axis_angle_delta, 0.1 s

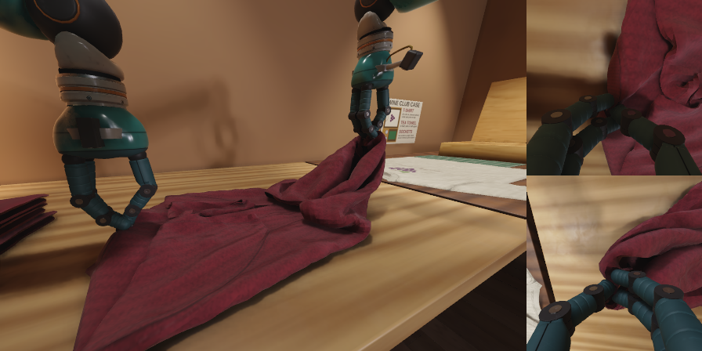R 593 -238 167, 5 -13 -99, -37 92 -14, 0, tips 0 -8 146, 12 5 147, -12 4 147. L 417 199 47, 0 0 -100, 38 -93 0, 0, tips 0 4 146, 12 -8 147, -12 4 145. Base. Head 0 14. Camera 190 0 165, 97 0 -24, 0 -100 0

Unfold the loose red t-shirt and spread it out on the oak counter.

right position: 0.7 -1.9 -2.0; rotation: -0.95 -0.32 0.00 1.6; thumb: 0.0 2.9 -1.8; index: 0.0 -2.1 -1.2; middle: 0.0 -2.1 -1.2
left position: -0.3 0.9 -0.2; rotation: 0.51 0.84 -0.16 0.1; thumb: 0.0 -2.8 -1.8; index: 0.0 2.3 -1.2; middle: 0.0 1.7 -1.0
base: 0.0 0.0 0.0
head: 0.0 -0.1
